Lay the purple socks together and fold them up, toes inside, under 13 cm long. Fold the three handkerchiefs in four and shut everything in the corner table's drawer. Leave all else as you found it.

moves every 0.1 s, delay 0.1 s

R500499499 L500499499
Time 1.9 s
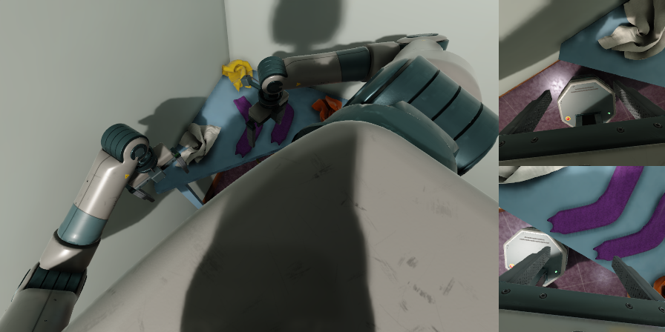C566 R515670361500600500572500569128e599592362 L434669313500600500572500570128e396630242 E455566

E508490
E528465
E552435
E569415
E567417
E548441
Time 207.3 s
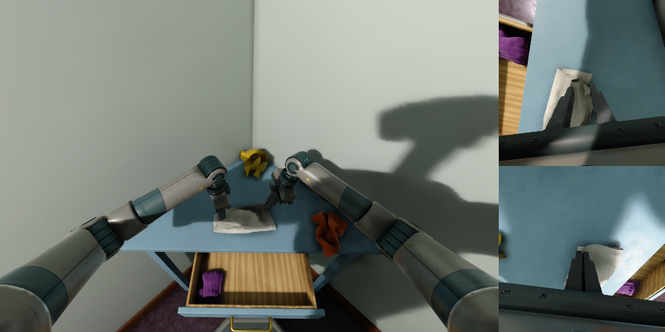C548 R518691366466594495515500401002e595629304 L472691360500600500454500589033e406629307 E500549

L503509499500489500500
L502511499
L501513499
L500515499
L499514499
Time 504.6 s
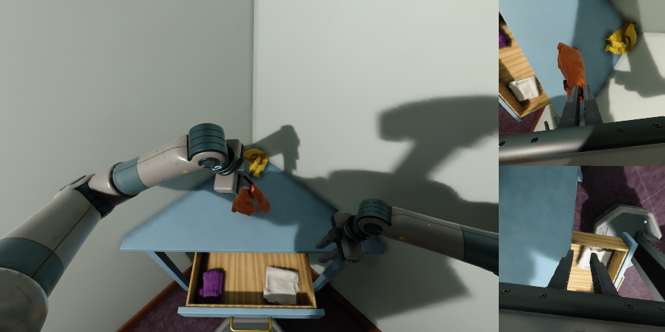C548 R559684317476597500497500400034e647602274 L499632354530590532511463592009e403608325 E500549

hold
hold
hold
hold
hold
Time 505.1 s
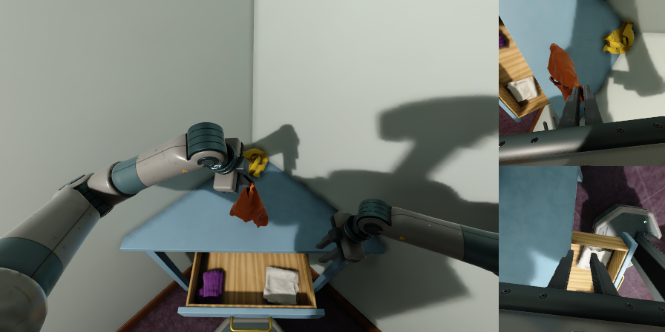C548 R559684317476597500497500400034e647602274 L499631354530590533511463592009e403608325 E500549

hold
hold
hold
hold
hold
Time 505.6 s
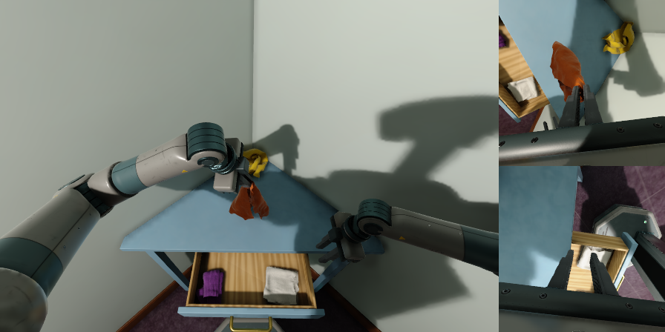C548 R559684317476597500497500400034e647602274 L499631354530590533511463592009e403608325 E500549

hold
hold
hold
hold
hold
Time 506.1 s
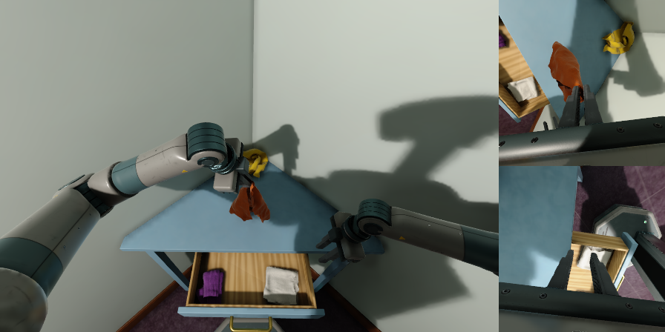C548 R559684317476597500497500400034e647602274 L499631354530590533511463592009e403608325 E500549

hold
hold
hold
hold
hold
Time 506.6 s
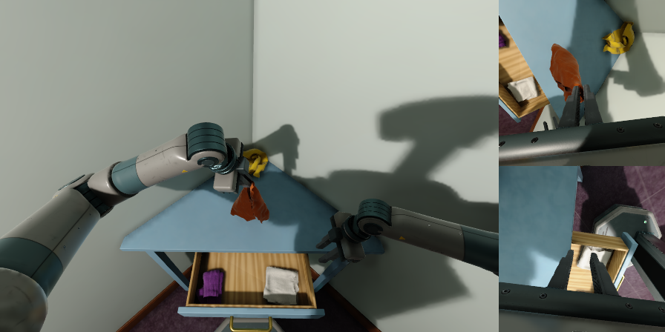C548 R559684317476597500497500400034e647602274 L499631354530590533511463592009e403608325 E500549

hold
hold
hold
hold
hold
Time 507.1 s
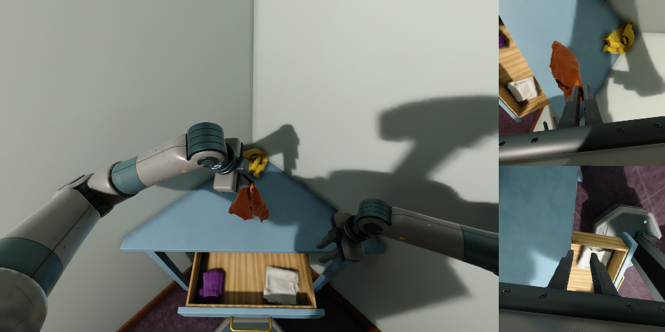C548 R559684317476597500497500400034e647602274 L499631354530590533511463592009e403608325 E500549

hold
hold
hold
hold
hold
